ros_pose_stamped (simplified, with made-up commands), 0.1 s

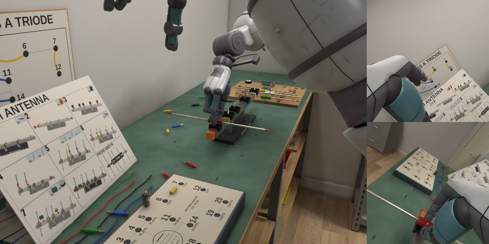R 642 131 122, 0 9 -100, 5 99 9, 2, tips 22 43 153, 24 75 155, 9 56 79. L 625 548 452, 42 -7 -91, -89 16 -42, 119, tips 21 14 152, 30 -130 154, 6 -130 154. Base. Camera 286 1056 498, 42 -83 -37, -89 -45 0
right_pose: {position: {x: 0.6419, y: 0.1312, z: 0.1225}, orientation: {x: -0.024, y: -0.999, z: -0.045, w: 0.002}}
right_gripper: {position: 0.0023}
right_thumb: {thumb_x: 0.0215, thumb_y: 0.0430, thumb_z: 0.1529}
right_index: {index_x: 0.0240, index_y: 0.0752, index_z: 0.1546}
right_middle: {middle_x: 0.0090, middle_y: 0.0562, middle_z: 0.0789}
left_pose: {position: {x: 0.6249, y: 0.5477, z: 0.4524}, orientation: {x: -0.629, y: 0.747, z: -0.165, w: 0.140}}
left_gripper: {position: 0.1190}
left_thumb: {thumb_x: 0.0214, thumb_y: 0.0136, thumb_z: 0.1519}
left_index: {index_x: 0.0299, index_y: -0.1296, index_z: 0.1536}
left_middle: {middle_x: 0.0058, middle_y: -0.1301, middle_z: 0.1545}
base: {forward: 0.0000, left: 0.0000, turn_left: 0.000}

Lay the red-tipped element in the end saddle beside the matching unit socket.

right_pose: {position: {x: 0.6421, y: 0.1312, z: 0.1220}, orientation: {x: -0.024, y: -0.999, z: -0.045, w: 0.002}}
right_gripper: {position: 0.0034}
right_thumb: {thumb_x: 0.0215, thumb_y: 0.0415, thumb_z: 0.1529}
right_index: {index_x: 0.0235, index_y: 0.0757, index_z: 0.1541}
right_middle: {middle_x: 0.0090, middle_y: 0.0563, middle_z: 0.0789}
left_pose: {position: {x: 0.6252, y: 0.5476, z: 0.4522}, orientation: {x: -0.629, y: 0.747, z: -0.165, w: 0.140}}
left_thumb: {thumb_x: 0.0214, thumb_y: 0.0135, thumb_z: 0.1519}
